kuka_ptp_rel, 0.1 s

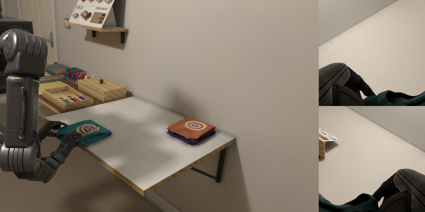R joints -18 20 -49 78 -145 -74 151, 303 -66 810, 95 25 -20, 20 2 98, 13, tips 12 21 105, 13 57 105, 5 37 62, -8 34 56, -18 33 50. L joints -19 19 -48 78 -147 -73 151, 303 62 810, 95 -25 -20, -20 2 -98, 14, tips 12 -21 105, 13 -57 105, 5 -37 62, -8 -34 56, -18 -33 50. Torso joints 781. Base. Camera -222 -1025 1385, 69 63 -35, 70 -72 7

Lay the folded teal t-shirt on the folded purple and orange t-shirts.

R: PTP_REL {A1 0.05, A2 0.03, A3 0.01, A4 -0.03, A5 0.03, A6 0.00, A7 0.04}
L: PTP_REL {A1 0.08, A2 -0.01, A3 0.00, A4 -0.05, A5 0.04, A6 0.03, A7 0.02}
L: GRIP(13.5)
